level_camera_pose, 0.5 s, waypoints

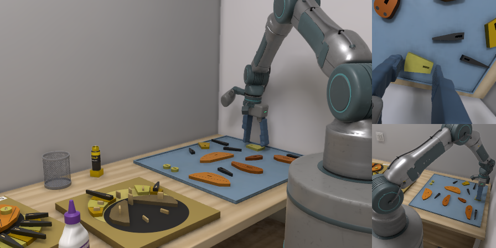R 236 436 1548, -7 99 7, -70 -10 70, 67. Base. Camera 472, 0 24 97, 100 0 0
R559609637493599507430490570067 B500500500

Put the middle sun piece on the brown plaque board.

R559611637493599507430490571067
